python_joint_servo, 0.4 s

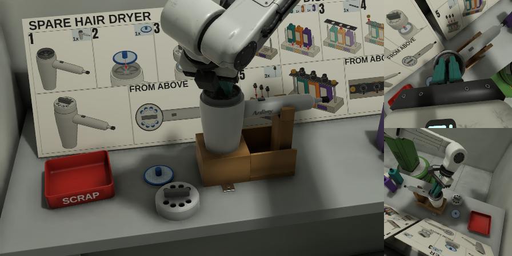R joints 106 106 -119 138 61 -92 -27, 500 -415 202, -28 -54 -79, -89 46 0, 12. Torso joints 411. Camera 637 367 643, -8 -82 -56, -99 12 -4
arm.servo_j([1.846, 1.848, -2.070, 2.401, 1.061, -1.610, -0.474])
arm.gripper.move(0.012)
torso.move(0.411)

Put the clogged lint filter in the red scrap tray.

arm.servo_j([1.806, 1.881, -1.971, 2.359, 1.149, -1.573, -0.612])
arm.gripper.move(0.000)
